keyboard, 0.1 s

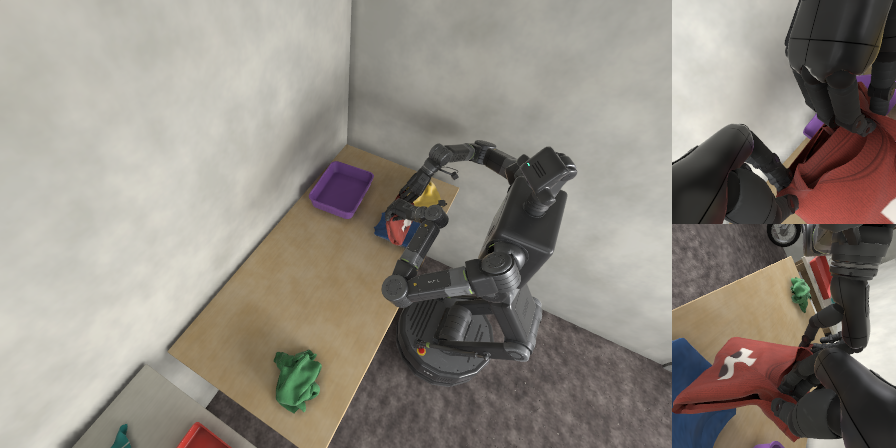R 312 1130 993, -38 91 18, -43 0 -90, 0, tips 20 51 122, 20 68 125, 4 61 126, -13 59 121, -27 61 109. L 233 1130 893, -38 91 18, 65 40 -65, 0, tips 13 -32 124, 21 -46 124, 7 -48 126, -12 -47 122, -28 -49 109. Base. Camera 1383, 0 80 60, 100 0 0

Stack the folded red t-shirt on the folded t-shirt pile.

L> x1 B -4 -3 0.0
